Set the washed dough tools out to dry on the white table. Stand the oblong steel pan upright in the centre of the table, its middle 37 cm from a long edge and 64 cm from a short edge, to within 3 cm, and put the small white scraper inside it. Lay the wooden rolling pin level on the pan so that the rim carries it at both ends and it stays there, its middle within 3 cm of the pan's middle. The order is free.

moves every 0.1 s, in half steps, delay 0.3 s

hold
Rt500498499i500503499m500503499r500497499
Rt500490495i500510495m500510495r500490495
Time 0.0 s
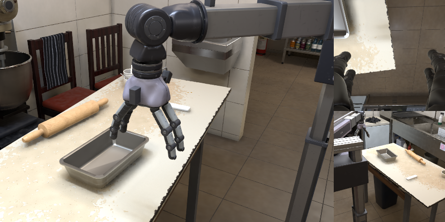C526 R492594401500600500587500451126t518426647i518574647m482574647r482426647e514532411

Rt500481488i500520489m500520489r500480489
Rt500476483i500524485m500524485r500476485
Rt500483485i500519486m500519486r500481486
hold
Rt500498497
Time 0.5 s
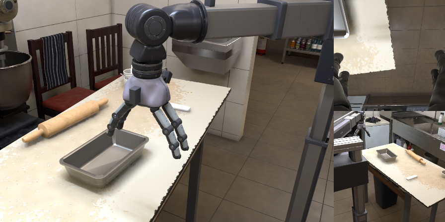C526 R492594401500600500587500452126t518412638i518588640m482588640r482412640e515532411

hold
hold
R493500513
R481500533
R468500559
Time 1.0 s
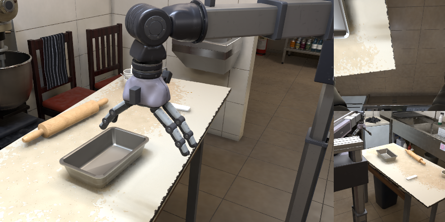C526 R492594401500600500587500452126t518400627i518601629m482601629r482399629e515532411

R456500579
R449500596
R445500603
R445500603
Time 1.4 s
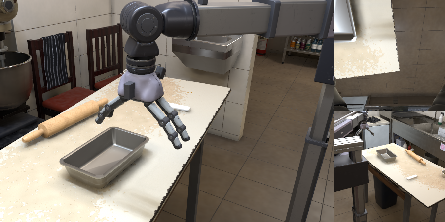C526 R487594409500600500587500452126t518400627i518601629m482601629r482399629e511532417

R443500603
R441500605
R443500605
R448500600
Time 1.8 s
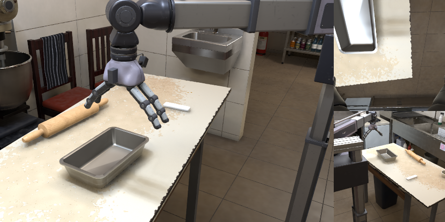C526 R476594430500600500587500452126t518400627i518601629m482601629r482399629e501532435

R452500588
R462500570
R472500550
R484500529
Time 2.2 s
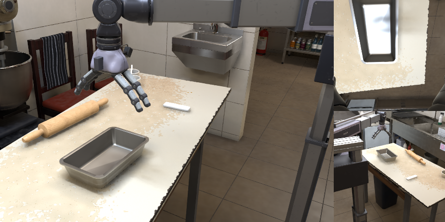C526 R463594454500600500587499452126t518400627i518601629m482601629r482399629e488532457

R494500511
hold
hold
hold
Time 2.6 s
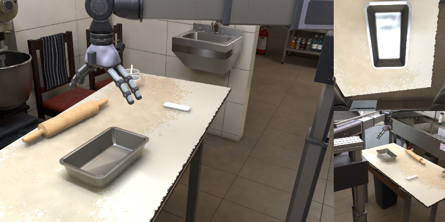C526 R459594461500600500587500452126t518400627i518601629m482601629r482399629e484532463

R500506500e500506500
R500518500e500518500
R500532500e500530500
R500542500e500540500
R500550500e500544500
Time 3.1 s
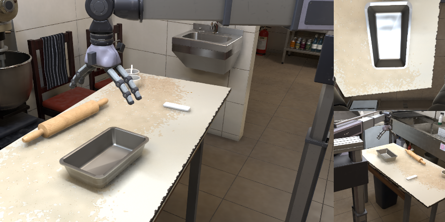C526 R459594461500600500587500452126t518400627i518601629m482601629r482399629e484532463

R500558500e500546500
R500558500e500546500
R500560500e500546500
R500558500e500546500
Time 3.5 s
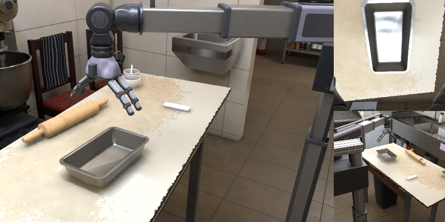C526 R459603461500600500587500452126t518400627i518601629m482601629r482399629e484540463

R500560500e500546500
R500560500e500546500
R500558500e500546500
R500560500e500546500
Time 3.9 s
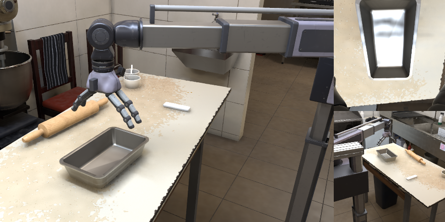C526 R459613461500600500587500452126t518400627i518601629m482601629r482399629e484550463

R500560500e500546500
R500560500e500546500
R500560500e500546500
R500558500e500546500
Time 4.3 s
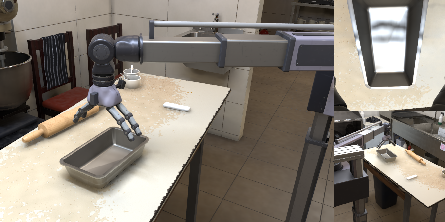C526 R459623461500600500587500452126t518400627i518601629m482601629r482399629e484560463

R500558500e500546500
R500554500e500546500
R500544500e500544500
R500530500e500530500
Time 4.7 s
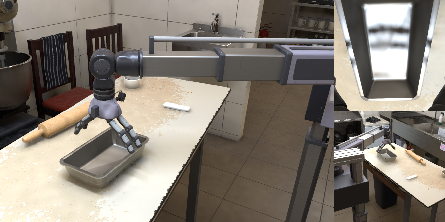C526 R459634461500600500587500452126t518400627i518601629m482601629r482399629e484573463

hold
hold
hold
hold
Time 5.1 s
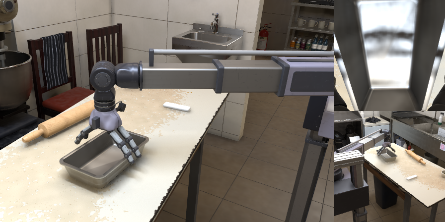C526 R459641461500600500587500452126t518400627i518601629m482601629r482399629e484579463

Rt500503503i500497502m500497502r500503502
R500500500500502500500t500506505i500494504m500494504r500506504
hold
R500500500500500500500t500505505i500494503m500494503r500506503
Rt500504504i500495503m500495503r500505503
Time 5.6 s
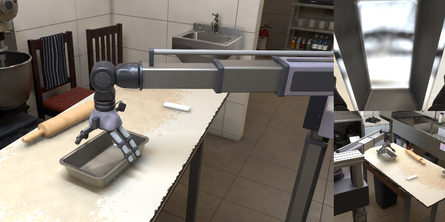C526 R459641461500600500587500451126t518402630i518598631m482598631r482402631e484579463

Rt500505504i500495503m500495503r500505503
Rt500506504i500495503m500495503r500505503
Rt500506504i500496503m500496503r500504503
Ri500495504m500495504r500505504
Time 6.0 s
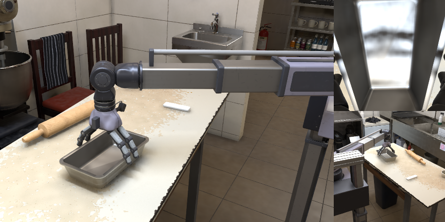C526 R459641461500600500587500451126t518408635i518593635m482593635r482407635e484579463

Rt500504502i500496503m500496503r500504503
Rt500504503i500494504m500494504r500506504
Ri500499500m500494504r500506504
Rt500502502m500495503r500505503
